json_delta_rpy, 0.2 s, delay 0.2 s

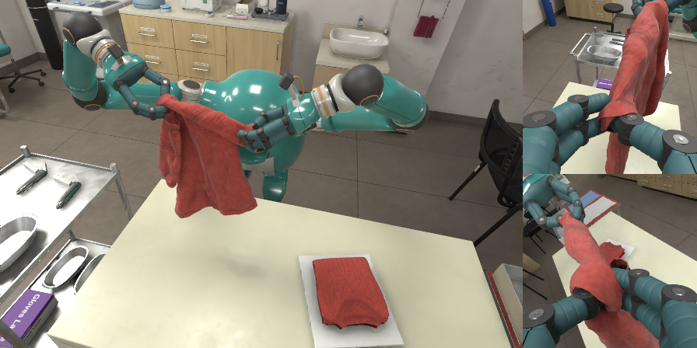R 523 -92 1218, 26 82 -51, 81 -47 -35, 0, tips 0 -5 141, 12 5 144, -12 7 145. L 542 97 1202, 19 -85 -50, -98 -22 0, 0, tips 0 2 141, 12 -8 145, -12 -7 145. Base. Camera 1054 224 1545, -75 -14 -64, -22 97 5

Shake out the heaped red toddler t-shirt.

{"right": {"position": {"x": -0.2, "y": -2.1, "z": -6.1}, "rotation": {"roll": -3.7, "pitch": -5.9, "yaw": 5.3}, "index": {"index_x": 0.0, "index_y": -1.4, "index_z": 0.2}}, "left": {"position": {"x": -3.4, "y": 5.5, "z": -0.2}, "rotation": {"roll": 1.6, "pitch": 0.3, "yaw": 0.4}}}
